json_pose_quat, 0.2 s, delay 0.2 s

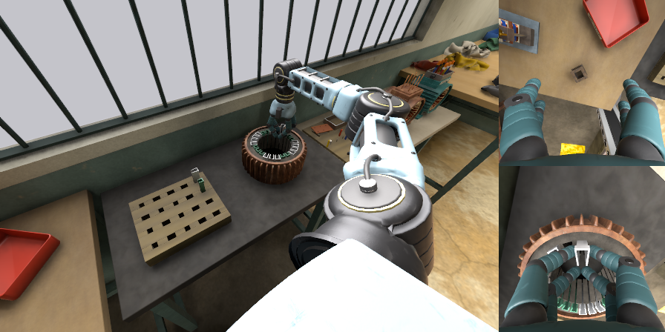R 431 -610 116, -1 0 -100, -97 -25 1, 12, tips 18 -13 130, 19 14 130, -19 7 131, -19 -9 131. L 511 294 287, 0 0 -100, 0 -100 0, 112, tips 19 66 131, 19 -66 131, -19 -66 131, -19 66 131. Base. Head -49 46. Camera 106 -62 592, 45 -52 -72, -75 -66 0
{"right": {"position": [0.431, -0.610, 0.116], "rotation": [0.003, 0.789, -0.614, -0.004], "gripper": 0.012, "thumb": [0.018, -0.013, 0.130], "index": [0.019, 0.014, 0.130], "middle": [-0.019, 0.007, 0.131], "ring": [-0.019, -0.009, 0.131]}, "left": {"position": [0.511, 0.294, 0.287], "rotation": [0.000, -1.000, 0.000, 0.001], "gripper": 0.112, "thumb": [0.019, 0.066, 0.131], "index": [0.019, -0.066, 0.131], "middle": [-0.019, -0.066, 0.131], "ring": [-0.019, 0.066, 0.131]}, "base": [0.000, 0.000, 0.000], "head": [-0.853, 0.808]}

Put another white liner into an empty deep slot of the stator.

{"right": {"position": [0.431, -0.611, 0.116], "rotation": [0.002, 0.789, -0.614, -0.004], "gripper": 0.022, "thumb": [0.018, -0.019, 0.131], "index": [0.019, 0.019, 0.131], "middle": [-0.019, 0.019, 0.131], "ring": [-0.019, -0.019, 0.131]}, "head": [-0.851, 0.807]}
